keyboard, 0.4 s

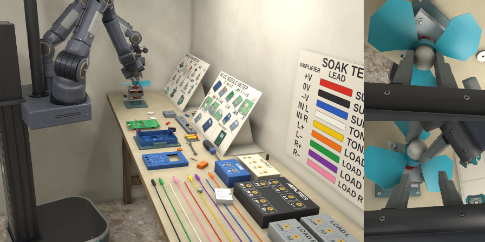R -231 470 2008, 14 64 76, 85 -47 24, 40. L -246 483 2069, 0 100 1, 77 0 -64, 29. Base. Camera 646, 1 34 94, 100 -3 0

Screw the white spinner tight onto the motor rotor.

L> e47 x29
